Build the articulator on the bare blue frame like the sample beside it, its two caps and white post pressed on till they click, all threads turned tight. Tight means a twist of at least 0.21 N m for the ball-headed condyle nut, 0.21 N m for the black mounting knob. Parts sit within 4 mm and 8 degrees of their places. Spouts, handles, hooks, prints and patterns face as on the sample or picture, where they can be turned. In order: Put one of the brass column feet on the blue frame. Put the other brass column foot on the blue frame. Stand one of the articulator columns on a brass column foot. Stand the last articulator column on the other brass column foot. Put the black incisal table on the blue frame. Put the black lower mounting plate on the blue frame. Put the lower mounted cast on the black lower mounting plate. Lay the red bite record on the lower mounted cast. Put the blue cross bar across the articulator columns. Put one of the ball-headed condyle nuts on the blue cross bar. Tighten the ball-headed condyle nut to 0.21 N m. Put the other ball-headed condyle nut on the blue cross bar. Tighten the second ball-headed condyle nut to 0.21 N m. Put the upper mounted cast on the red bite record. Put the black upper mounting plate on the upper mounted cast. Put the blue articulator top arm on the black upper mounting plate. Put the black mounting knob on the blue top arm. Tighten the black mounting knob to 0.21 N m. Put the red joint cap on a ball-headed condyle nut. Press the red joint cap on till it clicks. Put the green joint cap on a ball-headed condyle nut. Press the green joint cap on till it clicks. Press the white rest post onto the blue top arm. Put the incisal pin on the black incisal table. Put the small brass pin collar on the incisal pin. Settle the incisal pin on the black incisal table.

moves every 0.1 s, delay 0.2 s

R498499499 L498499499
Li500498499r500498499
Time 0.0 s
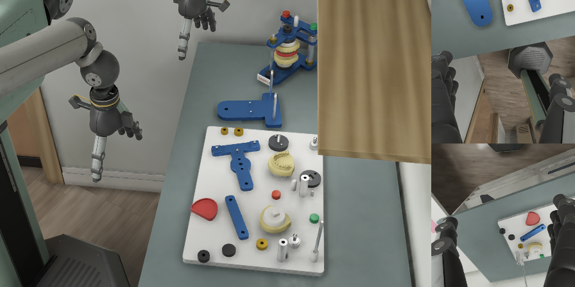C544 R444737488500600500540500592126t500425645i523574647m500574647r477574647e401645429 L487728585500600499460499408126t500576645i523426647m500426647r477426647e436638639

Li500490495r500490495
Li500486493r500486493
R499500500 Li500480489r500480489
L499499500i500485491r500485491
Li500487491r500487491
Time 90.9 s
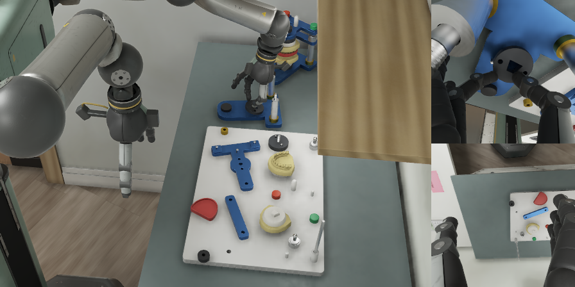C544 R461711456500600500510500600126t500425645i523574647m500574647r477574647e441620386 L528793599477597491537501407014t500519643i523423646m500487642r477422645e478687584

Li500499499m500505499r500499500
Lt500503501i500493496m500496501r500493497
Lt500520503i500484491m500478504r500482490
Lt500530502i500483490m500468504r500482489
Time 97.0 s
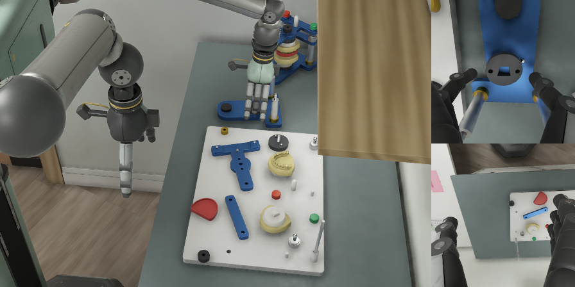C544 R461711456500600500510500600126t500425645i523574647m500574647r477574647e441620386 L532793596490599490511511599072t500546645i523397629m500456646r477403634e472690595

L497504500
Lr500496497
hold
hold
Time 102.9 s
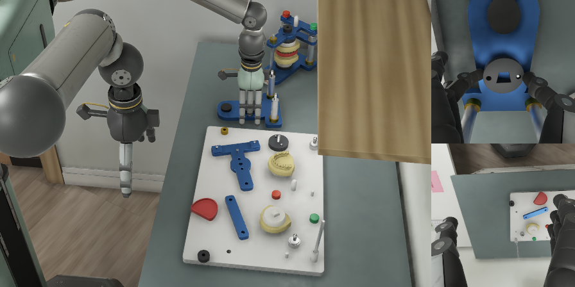C544 R461711456500600500510500600126t500425645i523574647m500574647r477574647e441620386 L527796598502600501506499600054t500538645i523421644m500466647r477422645e461690610

Lt500501500m500499500
hold
Lt500503500m500497500
Lt500506500i500492496m500493500r500492496
Lt500509500i500484491m500490500r500486492
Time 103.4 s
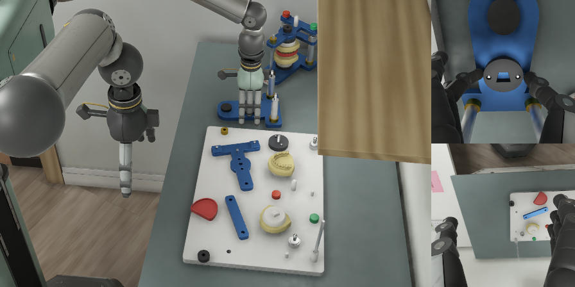C544 R461711456500600500510500600126t500425645i523574647m500574647r477574647e441620386 L527796598502600501506498600057t500539645i523421644m500464647r477422645e461690610

Lt500511500i500484490m500488500r500483490
Lt500511500i500486490m500489500r500487491
Li500491493r500489492
Li500494495r500492494
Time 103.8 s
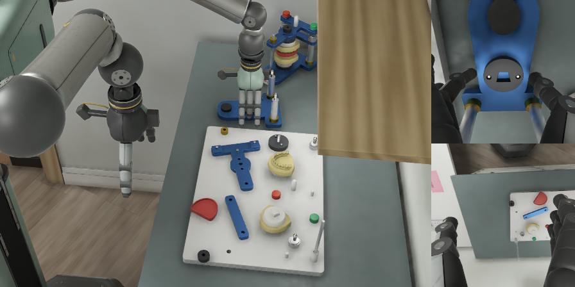C544 R461711456500600500510500600126t500425645i523574647m500574647r477574647e441620386 L527796598502600501506498600080t500549645i523405635m500452647r477406636e461690610

L500499500t500502500i500496497
Lr500498498
hold
Lr500498498
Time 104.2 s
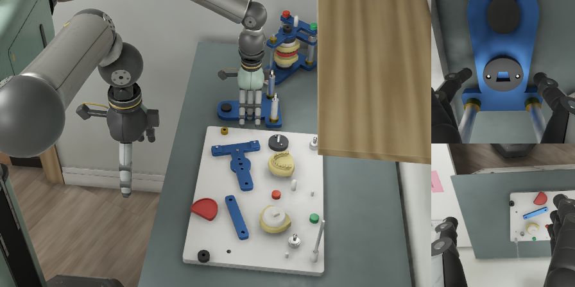C544 R461711456500600500510500600126t500425645i523574647m500574647r477574647e441620386 L528796598502600501506498600087t500553645i523398629m500448647r477399631e462690610

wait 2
L499491499
L499483498
L501475493
L502470485500499499500
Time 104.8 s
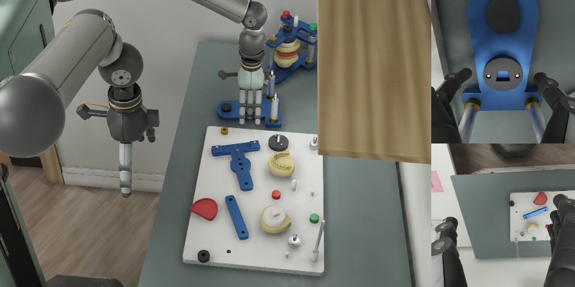C544 R461711456500600500510500600126t500425645i523574647m500574647r477574647e441620386 L528794598502600501506498600087t500553645i523398629m500448647r477399631e461688611

L506470472500498497500
L510474460499498497500e511490491
L513481452499498497500
L514486448500498496500
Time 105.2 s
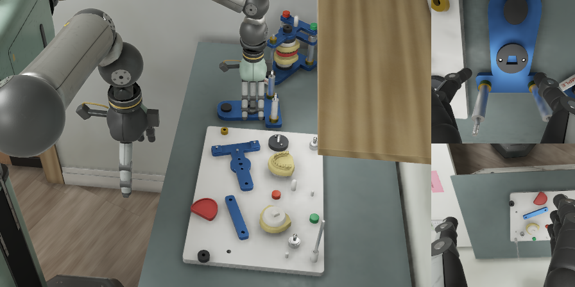C544 R461711456500600500510500600126t500425645i523574647m500574647r477574647e441620386 L530782589505600501504499600087t500553645i523398629m500448647r477399631e462683611

L514491448500498495500
L514492449500498495500
L513493449500498495500
L513493447500497495500
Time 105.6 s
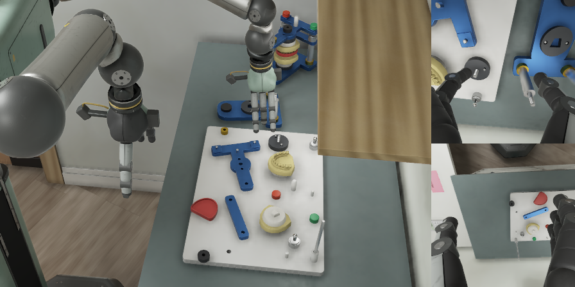C544 R461711455500600500510500600126t500425645i523574647m500574647r477574647e441620386 L537777567511599501501499600087t500553645i523398629m500448647r477399631e469684602

L513494448500497495500
L513496451500498495500
L512503458500499496500
L508510467500499497500
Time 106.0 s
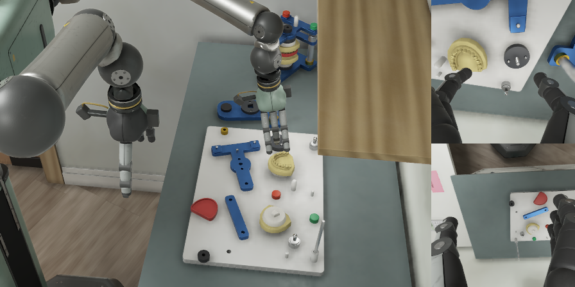C544 R461711456500600500510500600126t500425645i523574647m500574647r477574647e441620386 L543774545518598501496499600087t500553645i523398629m500448647r477399631e477685588

L504515480
L501515492e502504489
L499509499
hold
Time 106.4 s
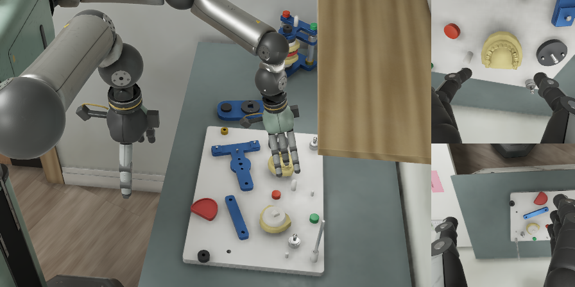C544 R461711455500600500510500600126t500425645i523574647m500574647r477574647e441620386 L546780532521598502495499600087t500553645i523398629m500448647r477399631e479688579

hold
hold
hold
hold
